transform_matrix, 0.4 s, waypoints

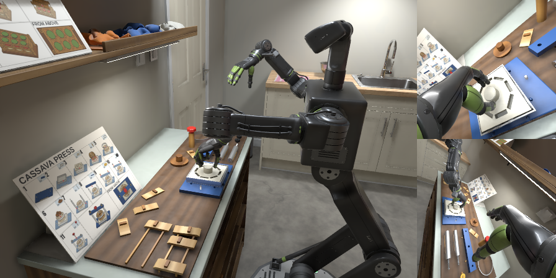R 388 -332 361, 16 22 -96, 56 78 27, 96, tips 15 -12 123, 21 106 124, 4 106 125, -13 107 122, -28 104 102. L 463 -4 86, 1 0 -100, -100 2 -1, 45, tips 15 -17 125, 23 -76 126, 6 -77 126, -10 -43 57, -22 -41 51. Base. Camera 161 1078 699, 25 -88 -40, -96 -27 0
right matrix: -0.814 0.560 0.157 0.388 0.581 0.785 0.216 -0.332 -0.002 0.267 -0.964 0.361; gripper: 0.096; thumb: 0.015 -0.012 0.123; index: 0.021 0.106 0.124; middle: 0.004 0.106 0.125; ring: -0.013 0.107 0.122; little: -0.028 0.104 0.102
left matrix: -0.016 -1.000 0.009 0.463 -1.000 0.016 0.000 -0.004 0.000 -0.009 -1.000 0.086; gripper: 0.045; thumb: 0.015 -0.017 0.125; index: 0.023 -0.076 0.126; middle: 0.006 -0.077 0.126; ring: -0.010 -0.043 0.057; little: -0.022 -0.041 0.051
base: 0.000 0.000 0.000

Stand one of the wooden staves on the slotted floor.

right matrix: -0.814 0.559 0.158 0.388 0.581 0.785 0.216 -0.332 -0.003 0.267 -0.964 0.361
left matrix: -0.017 -1.000 0.008 0.463 -1.000 0.017 0.000 -0.004 0.000 -0.008 -1.000 0.110; gripper: 0.057; thumb: 0.015 -0.011 0.125; index: 0.023 -0.083 0.126; middle: 0.006 -0.083 0.125; ring: -0.010 -0.040 0.064; little: -0.021 -0.040 0.057
